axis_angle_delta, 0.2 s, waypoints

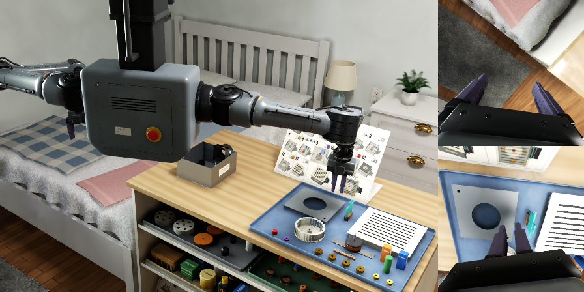R 282 -626 112, 0 0 -100, -15 -99 0, 20. L 331 401 181, 1 0 -100, 0 -100 0, 94. Base. Camera -1273 -488 1004, 88 18 -44, 20 -98 2

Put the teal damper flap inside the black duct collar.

right position: -1.6 -2.6 -0.3; rotation: 0.00 0.00 -1.00 9.0
left position: 0.0 0.0 0.0; rotation: 0.35 -0.56 0.75 0.3
base: -0.1 0.0 0.0
